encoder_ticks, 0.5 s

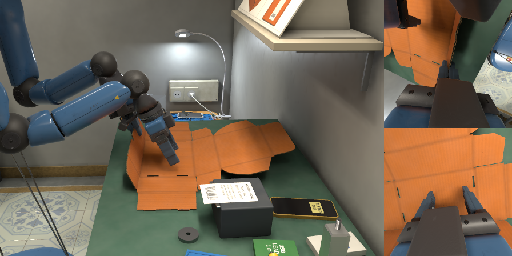R joints -20 14 98 -8 -88 19, 581 -63 35, 43 1 -90, 1 -100 0, 70. L joints -27 3 117 -10 -99 -67, 473 57 50, 37 -1 -93, -93 2 -37, 6. Torso joints 651. Base. Camera 562 -1061 542, 7 92 -40, 100 -7 1
1815,2206,3164,1953,1051,2261,70,1741,2078,3375,1939,917,1283,6,651,0,0,2048

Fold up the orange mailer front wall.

1679,2149,3206,1852,1122,2390,70,1839,2022,3436,1968,924,1211,0,651,0,0,2048
